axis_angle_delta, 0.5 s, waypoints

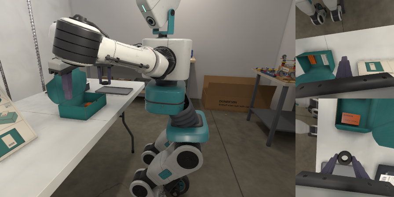R 506 -250 858, 0 -1 -100, 100 0 0, 57. L 429 253 926, 17 -14 -98, 0 99 -14, 0. Base. Camera -34 842 1157, 19 -92 -33, -98 -21 2

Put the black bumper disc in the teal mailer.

right position: 0.5 19.7 -0.1; rotation: 0.94 -0.22 0.26 0.3; gripper: 5.1
left position: 0.0 0.0 0.0; gripper: 0.0
